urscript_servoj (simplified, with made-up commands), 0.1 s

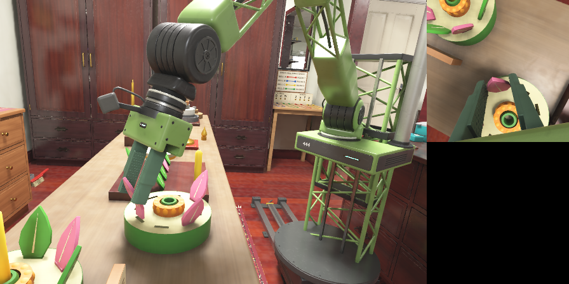R joints -15 49 81 -5 28 11, 1050 258 878, 38 6 -93, 15 -99 0, 35. Torso joints 562. Base. Camera 1169 643 1077, -55 -79 -25, -83 56 7
servoj([-0.2659, 0.8520, 1.4163, -0.0950, 0.4884, 0.1901])
rq_move(170)
set_torso([0.562])
set_base([0.000, 0.000, 0.0000])

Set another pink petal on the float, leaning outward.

servoj([-0.2677, 0.8588, 1.4216, -0.1226, 0.4748, 0.2217])
rq_move(171)
